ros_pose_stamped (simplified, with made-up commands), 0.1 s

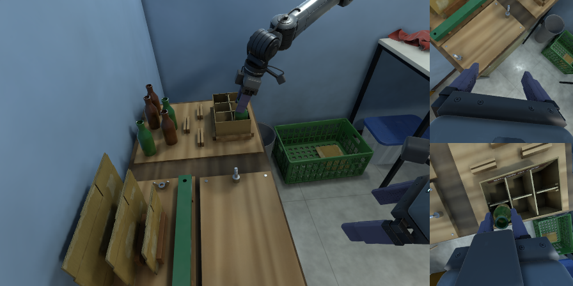R 328 -348 122, 25 -19 -95, -59 -81 0, 40. L 446 144 214, 10 -55 -83, -99 -10 -5, 94. Base. Camera 759 192 593, -37 -63 -68, -83 56 -7
right_pose: {position: {x: 0.3276, y: -0.3479, z: 0.1224}, orientation: {x: 0.939, y: -0.304, z: 0.150, w: 0.050}}
right_gripper: {position: 0.0404}
left_pose: {position: {x: 0.4455, y: 0.1438, z: 0.2142}, orientation: {x: 0.703, y: -0.648, z: 0.233, w: 0.178}}
left_gripper: {position: 0.0940}
base: {forward: 0.0000, left: 0.0000, turn_left: 0.000}

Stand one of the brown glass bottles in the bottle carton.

right_pose: {position: {x: 0.3276, y: -0.3478, z: 0.1285}, orientation: {x: 0.939, y: -0.304, z: 0.150, w: 0.050}}
left_pose: {position: {x: 0.4456, y: 0.1439, z: 0.2143}, orientation: {x: 0.703, y: -0.648, z: 0.233, w: 0.178}}
base: {forward: 0.0000, left: -0.0001, turn_left: 0.000}
